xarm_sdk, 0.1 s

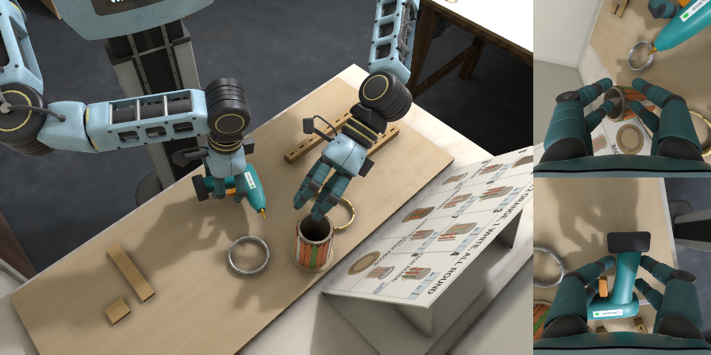R 419 3 75, -8 -12 -99, -99 11 7, 30, tips 19 -17 131, 19 29 131, -19 26 131, -19 -38 131. L 569 110 136, 27 -77 -58, -61 33 -72, 25, tips 19 20 131, 19 -20 131, -19 -20 131, -19 20 131. Base. Camera 893 -107 777, -52 23 -82, 43 90 -3
right.set_servo_cartesian([419.1, 3.3, 75.2, 176.0, -7.3, -95.7])
right.set_gripper_position(225)
right.move_thumb(18.7, -16.9, 131.1)
right.move_index(18.6, 28.9, 130.9)
right.move_middle(-18.6, 25.8, 130.6)
right.move_ring(-18.6, -37.7, 130.7)
left.set_servo_cartesian([569.2, 109.5, 136.0, -129.0, -22.2, -143.3])
left.set_gripper_position(187)
left.move_thumb(18.6, 20.4, 130.9)
left.move_index(18.6, -20.4, 130.7)
left.move_middle(-18.6, -20.1, 131.3)
left.move_ring(-18.6, 20.3, 131.3)
base.move(0.0, 0.0, 0.0)

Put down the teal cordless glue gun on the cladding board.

right.set_servo_cartesian([419.0, 3.4, 75.8, 176.1, -7.2, -95.7])
right.set_gripper_position(110)
right.move_thumb(18.5, -12.1, 129.9)
right.move_index(20.6, 22.4, 129.1)
right.move_middle(-14.6, 17.8, 128.6)
right.move_ring(-18.6, -30.7, 130.6)
left.set_servo_cartesian([569.4, 108.9, 136.1, -129.0, -22.2, -143.3])
left.set_gripper_position(217)
left.move_thumb(18.6, 23.4, 130.9)
left.move_index(18.6, -23.4, 130.8)
left.move_middle(-18.6, -23.1, 131.3)
left.move_ring(-18.6, 23.3, 131.3)
base.move(-0.1, 0.1, 0.0)
